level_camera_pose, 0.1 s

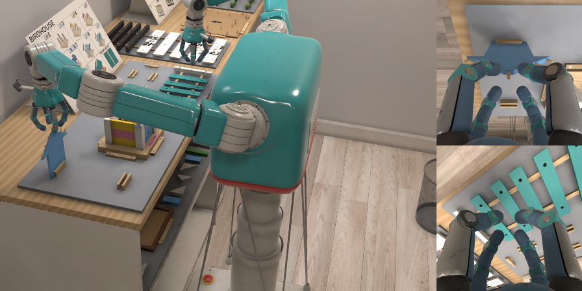R -54 940 1901, 0 100 0, -100 0 5, 24, tips 0 -19 123, 18 0 123, 0 18 123, -18 0 123. L -436 909 1395, 0 100 0, -50 0 86, 32, tips 0 23 123, 23 0 123, 0 -23 123, -23 0 124. Base. Camera 1083, 2 57 82, 100 -4 0
R487735725500600500400500505024t500500500i500500500m500500500r500500500 L391727599500600500450500586032t500500500i500500500m500500500r500500500 B500500500

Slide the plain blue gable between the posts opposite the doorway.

R487735725500600500400500505023i499500500m500499500 L391729599500600500450500586028t500497499i496500499m500504499r504500498
